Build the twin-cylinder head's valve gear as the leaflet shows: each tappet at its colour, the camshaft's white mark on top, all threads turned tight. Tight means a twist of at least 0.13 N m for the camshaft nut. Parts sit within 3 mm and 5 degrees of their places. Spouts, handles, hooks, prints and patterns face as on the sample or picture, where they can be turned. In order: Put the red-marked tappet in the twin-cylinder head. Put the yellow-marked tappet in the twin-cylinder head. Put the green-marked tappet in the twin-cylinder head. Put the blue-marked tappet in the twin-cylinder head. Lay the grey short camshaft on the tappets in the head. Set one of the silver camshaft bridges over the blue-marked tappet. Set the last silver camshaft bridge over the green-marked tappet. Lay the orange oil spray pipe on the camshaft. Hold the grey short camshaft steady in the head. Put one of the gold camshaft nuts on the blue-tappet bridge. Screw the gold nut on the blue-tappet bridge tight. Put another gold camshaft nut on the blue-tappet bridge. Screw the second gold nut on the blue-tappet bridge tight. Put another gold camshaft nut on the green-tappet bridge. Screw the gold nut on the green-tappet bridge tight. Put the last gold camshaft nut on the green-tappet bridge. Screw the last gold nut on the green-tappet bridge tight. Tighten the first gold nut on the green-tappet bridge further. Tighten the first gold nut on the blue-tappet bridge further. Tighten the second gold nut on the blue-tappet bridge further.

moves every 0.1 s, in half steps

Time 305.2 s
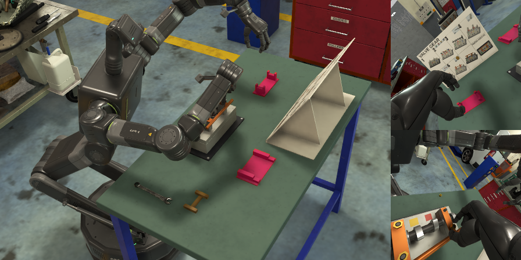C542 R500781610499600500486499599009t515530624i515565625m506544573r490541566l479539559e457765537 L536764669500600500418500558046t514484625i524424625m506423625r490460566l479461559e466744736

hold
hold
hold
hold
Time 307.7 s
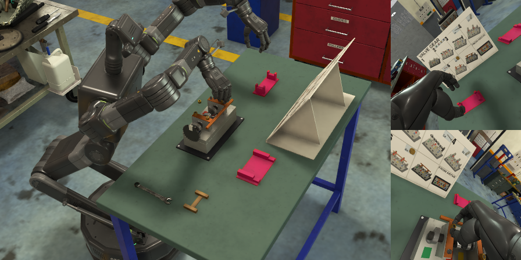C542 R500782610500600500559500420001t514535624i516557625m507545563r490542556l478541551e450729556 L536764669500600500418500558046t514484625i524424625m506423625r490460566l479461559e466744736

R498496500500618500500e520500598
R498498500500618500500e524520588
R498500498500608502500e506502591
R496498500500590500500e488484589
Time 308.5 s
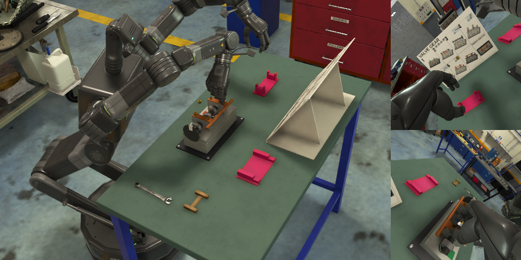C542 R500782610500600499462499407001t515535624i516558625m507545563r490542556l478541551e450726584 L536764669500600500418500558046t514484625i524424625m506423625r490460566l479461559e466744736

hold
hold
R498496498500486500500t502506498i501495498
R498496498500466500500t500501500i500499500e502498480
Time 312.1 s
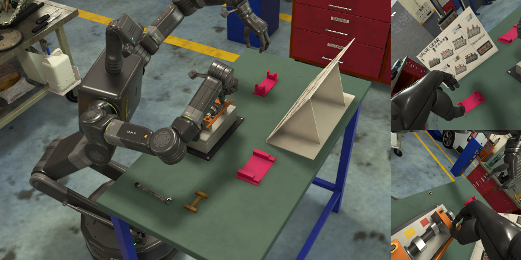C542 R500782610499600500529500596000t514536624i516558625m506544570r491540562l479540556e453763530 L536764669500600500418500558046t514484625i524424625m506423625r490460566l479461559e466744736

R496498498500600498500m500500497l500500498
R496496498500604500500i501489496m500500497r500500497l500500498
R498498498500606500500t503512496i502488496m500500497l500500498
R498498498500606500500i502488496m500500497r500501497l500501498
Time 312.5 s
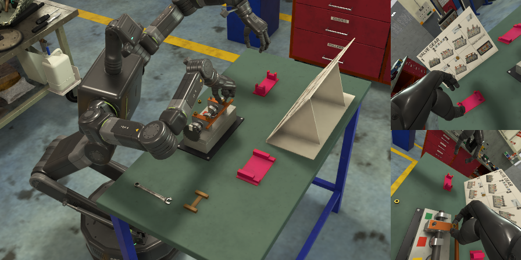C542 R500782610500600500587501550000t514536624i516558625m506544567r491540559l479540553e447752526 L536764669500600500418500558046t514484625i524424625m506423625r490460566l479461559e466744736

R496496500500610500500m500500497l500501498e504432545
R496496500500612500500
R498496500500616498500m500501498r499501499l500501499e519436584
R498496500500616498500
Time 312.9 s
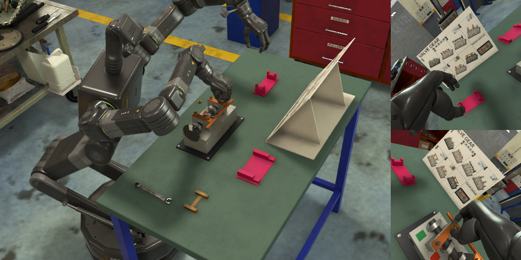C542 R500782610500600501595500470001t514536624i517557625m506545564r490541557l478542551e449739539 L536764669500600500418500558046t514484625i524424625m506423625r490460566l479461559e466744736

R496498500500618500500e517444610
R496498500500616502500t504513496m500500499r500501499e497428622
R498496500498618500500e491438624
R498496500498618500500t505511497i501491497r500502499e519500600
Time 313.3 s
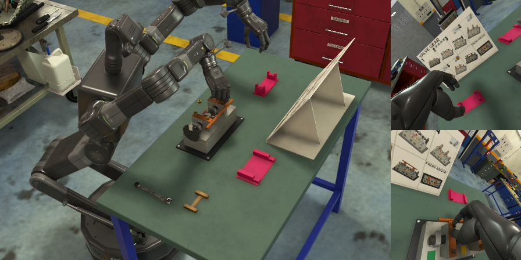C542 R500782610501600500540499409001t514536624i517558625m507545563r490542556l478542551e450726562 L536764669500600500418500558046t514484625i524424625m506423625r490460566l479461559e466744736

R498496498500616500500t504512496i501490496e525520586
R498500498500608500500i501488496e502500589
R496498498500592500500t503513496i501489496e486482589
R496496500500562500500e486490563
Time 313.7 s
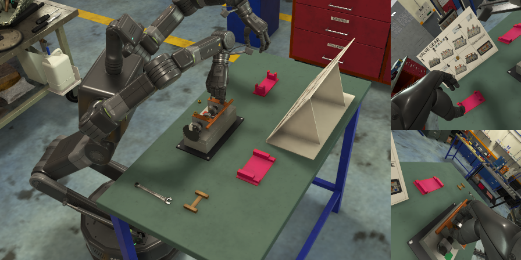C542 R500782610500600499469499405001t515535624i516557625m507545563r490543556l478542551e451726580 L536764669500600500418500558046t514484625i524424625m506423625r490460566l479461559e466744736

R498496498502530498500
Rt503511497i502491497
R498498498500500500500t502506498i501495498
Ri500496499m500500501r500500501
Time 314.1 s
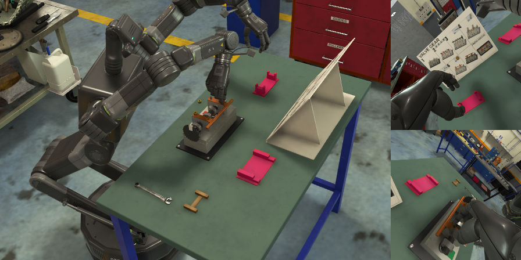C542 R500782610500600500462500407001t515535624i516558625m507545563r490543556l478542551e450725584 L536764669500600500418500558046t514484625i524424625m506423625r490460566l479461559e466744736

Rt502505498i500497499r500499501
R498496498500492500500t501503499i500498499
R496496498500478500500t500500501i501499500m500500499r500500499e499498486
R496496498502454500500t500499500i501500500m500500499e505502460
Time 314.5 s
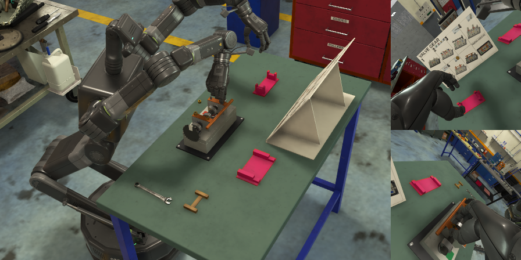C542 R500782610500600499473499404003t516534624i516559625m507545563r490543556l478542551e450725583 L536764669500600500418500558046t514484625i524424625m506423625r490460566l479461559e466744736

R496498498502424500500t500498500i500501500e514516427
R498500498500402500500t500498500i500502500e516524413
R498498498500390500500t500498500i500502500e489496417
R498496498500386500500t500498500i500502500
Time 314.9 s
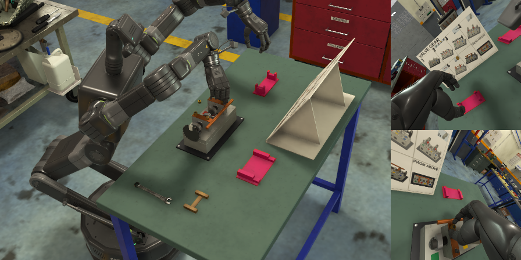C542 R500782610500600500544500410006t515531624i516561625m507545563r490543556l478542551e451727566 L536764669500600500418500558046t514484625i524424625m506423625r490460566l479461559e466744736

R496496498500386500500i500501500e470490409
R498500500502386500500i499501500m500500502r500499502l500499501
R498498498502386500500i499501500m500499507r500498506l501497503
R498498498502386500500m500500506r500499505l501498505
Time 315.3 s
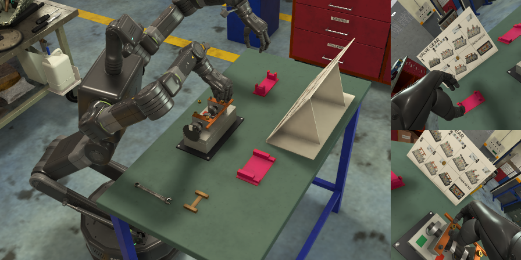C542 R500781610500600500596500473008t515530624i516563625m507544567r490541560l479540553e446728545 L536764669500600500418500558046t514484625i524424625m506423625r490460566l479461559e466744736

R498498498500386500500i500501500m500500503r500499503l500499503
R498500498500388500500i500501500m500498504r500498503l500500502
R498500498500394500500m500499505r500498503l500500502
R498500498502400502500m499500505r500499503e503566460
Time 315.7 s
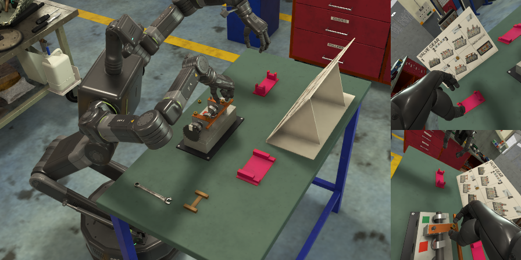C542 R500782610500600499587500550008t515530624i516564625m507543572r490539564l478539557e444743528 L536764669500600500418500558046t514484625i524424625m506423625r490460566l479461559e466744736

R498498500502400502500m500500502l500500502e520582478
R500498500502398500500m500501501r500501502l500500502e542602504
R500502498500396500500
R498500498500392500500
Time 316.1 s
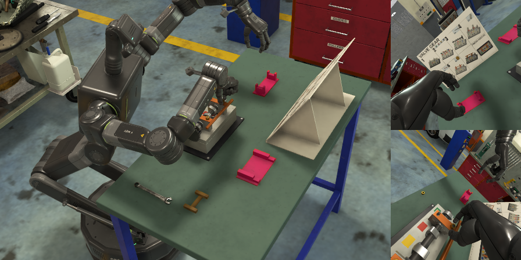C542 R500782610499600500530501595008t515530624i516564625m507544574r490540566l478539559e451760528 L536764669500600500418500558046t514484625i524424625m506423625r490460566l479461559e466744736

R496498500500402500500l501500501
R496498502502416500500
R496498500500448500500
R498498498500478498500
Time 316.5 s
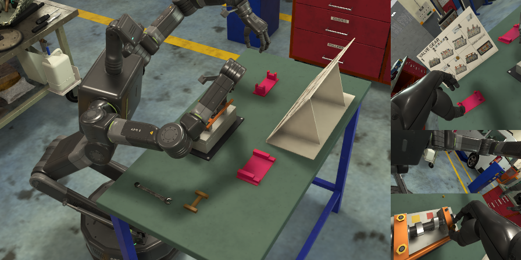C542 R500782610499600500480500598008t515530624i516564625m507544574r490540566l479539559e458765538 L536764670500600500418500558046t514484625i524424625m506423625r490460566l479461559e466744736

hold
hold
hold
hold
R498498500500502500500t500504500i500496500
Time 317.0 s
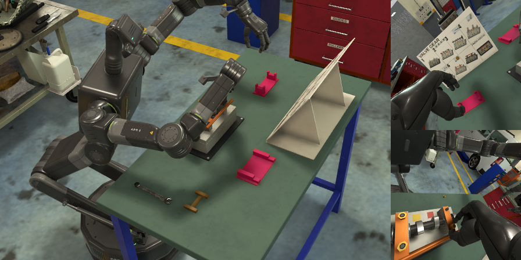C542 R500782610500600500479500598008t515530624i516564625m507544574r490540566l479539559e458765539 L536764669500600500418500558046t514484625i524424625m506423625r490460566l479461559e466744736

R496498500500506500500t500505500
R496500498500508500500i500495500
R496498498500510500500t500502499i500498499
R498498500500518500500t501506498i501494498m500500498r500500498l500500499
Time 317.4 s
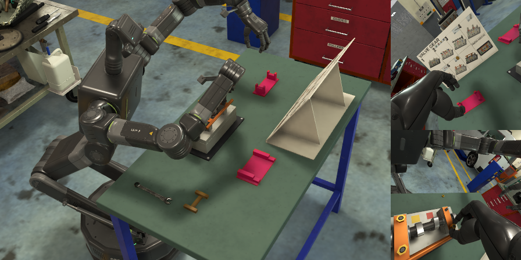C542 R500782610500600500484500599003t515533624i516560625m507544574r490540566l479539559e458765537 L536764669500600500418500558046t514484625i524424625m506423625r490460566l479461559e466744736

R498498500500532500500t501512496i502489496m500500497r500500497l500500497
R498498498500554500500t501513496i502489496m500500497
R496498498500574500500t502514495i502489496m500500497r500500497l501500497e468478455
R496498498500588498500t502513496m500500497r500500497
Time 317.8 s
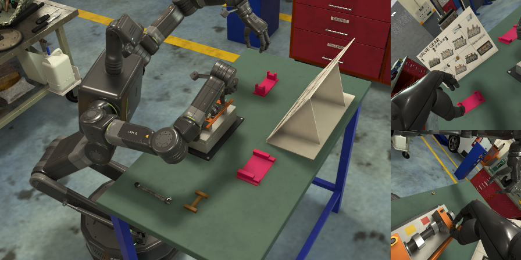C542 R500782610499600500521500598001t514535624i516558624m507544571r490540563l479539556e453763531 L536764669500600500418500558046t514484625i524424625m506423625r490460566l479461559e466744736

R496496498500600498500m500500497l500500498
R496496498500604500500m500500497r500500497l500500498
R496496500500606500500
R496498500500608500500t504511496m500500497r499500497l500501498e494430524
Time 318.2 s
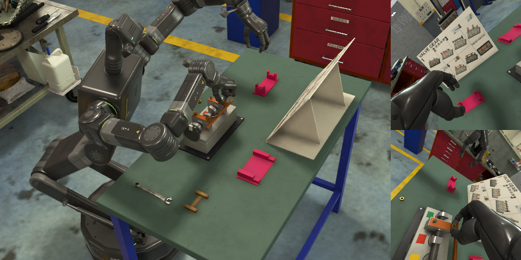C542 R500782610499600499581501558000t514536623i517558624m507544567r491540559l479539554e447752526 L536764669500600500418500558046t514484625i524424625m506423625r490460566l479461559e466744736

R496496500502610500500
R498496500500612500500m500500497r500501498l500501498
R498496500500616500500e521438586
R498496500500618498500
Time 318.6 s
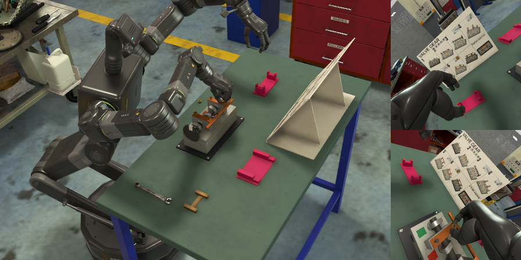C542 R500782610499600501598501481000t514536623i517558624m507544564r490541557l479541552e449739539 L536764669500600500418500558046t514484625i524424625m506423625r490460566l479461559e466744736

R496496500498618500500t505512497m500501499r499501499l500501499e517444610
R496498500498618502500e497428622
R498496500500618500500e491438624
R498496500500618500500t504512496r500502499e520500598
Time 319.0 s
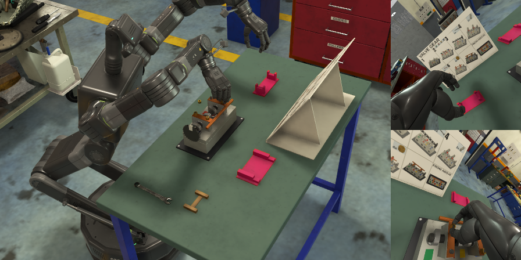C542 R500782610501600500551500414001t515536624i517558624m507545563r490541556l478542551e449726562 L536764669500600500418500558046t514484625i524424625m506423625r490460566l479461559e466744736

R498498498500618500500e524518588
R498500498500610502500e506500595
R496496500500592502500e488484591
R496496500502564500500t504514495i501492497e488490567
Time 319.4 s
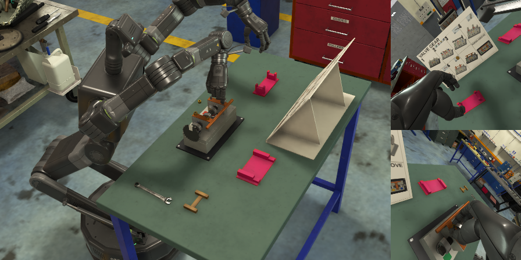C542 R500782610500600499476499403001t515535624i517557624m507545563r490543556l478542551e451726580 L536764669500600500418500558046t514484625i524424625m506423625r490460566l479461559e466744736

R498496500502530500500
hold
hold
hold
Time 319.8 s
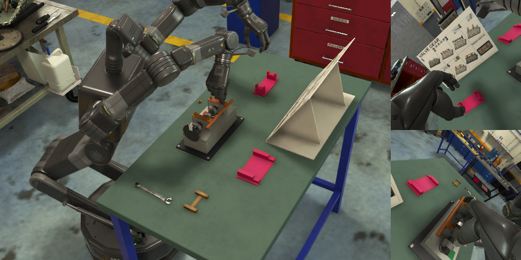C542 R500782610500600500463500407001t515536624i516558624m507545563r490543556l478542551e450725584 L536764669500600500418500558046t514484625i524424625m506423625r490460566l479461559e466744736

R496496498500486500500t502506498i501495498
R496496498500468500500t499500500i500499500e504500476
R496496498502438502500t500499500i500501500e513510443
R496498498502410502500t500499500i500502500e521526416
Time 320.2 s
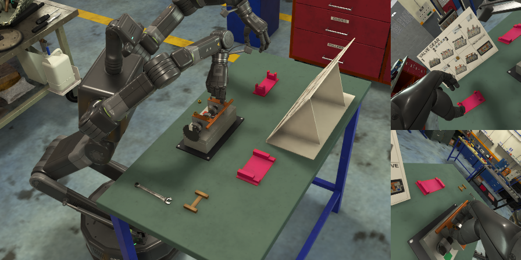C542 R500782610500600499486500401003t516534624i516559625m507545563r490543556l478542551e451725578 L536764669500600500418500558046t514484625i524424625m506423625r490460566l479461559e466743736

R498498498502394500500t500499500i500502500
R500498498502390498500t499499500i500502500e479486422
R498496500500386500500
R496498500500386500500t499500499i500499500
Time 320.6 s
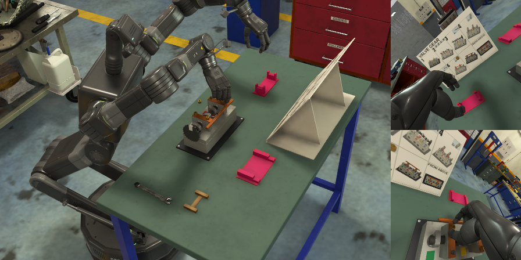C542 R500782610500600500562500421006t515532624i516561625m507545563r490543556l478542551e448725559 L536764669500600500418500558046t514484625i524424625m506423625r490460566l479461559e466744736

R496498498500386500500t500499499i499500500m500500502r500499502l500499501
R498500498500386500500t500498500i499502500m500499505r500498504l500499504
R498500498502386500500m500500504r500499503l500499503
R498500500502386500500t500498501i500502501m500499506r500497504e486564410
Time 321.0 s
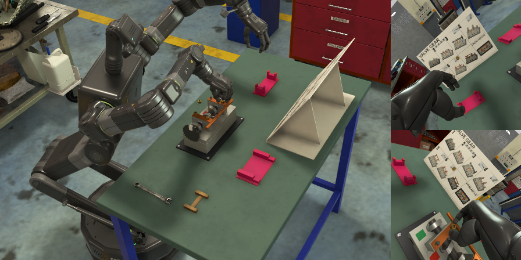C542 R500782610500600500600500493008t515530624i515563625m507544567r490541559l478541554e445734537 L536764669500600500418500558046t514484625i524424625m506423625r490460566l479461559e466744736

R498498498502390500500i500501501m499499505r500498504l501498503
R498498500500396500500m499500504r500498504l501498503
R500498500500400502500m500500502l501499503
R500498500502400502500m500500502r500500502e535598493
